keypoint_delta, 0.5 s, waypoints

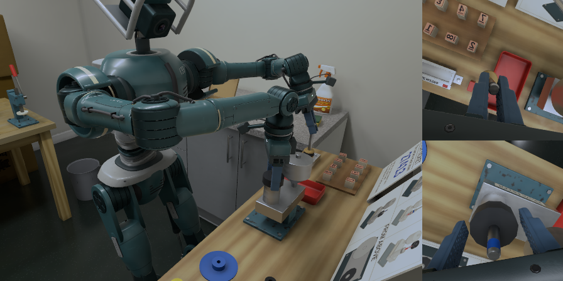R 164 415 642, 0 100 0, 5 0 100, 67. L 327 367 851, 34 92 -19, -49 1 -87, 11. Base. Camera 573, 0 43 90, 100 -1 0

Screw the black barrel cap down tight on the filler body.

R501501499514500524484500477 L500499500505501509494501491 B500500500
